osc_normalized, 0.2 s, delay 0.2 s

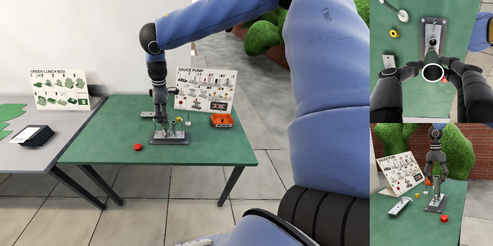R 679 -124 167, 0 0 -100, -93 37 0, 33, tips 0 -28 176, 15 27 177, -15 28 178. Camera 135 -35 608, 69 -26 -67, -36 -93 0

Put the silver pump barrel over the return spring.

[-0.002, 0.004, -0.002, 0.000, 0.000, 0.000, 0.77, 0.000, -0.007, 0.000, 0.000, 0.000, 0.000, 0.000, 0.007, 0.001]
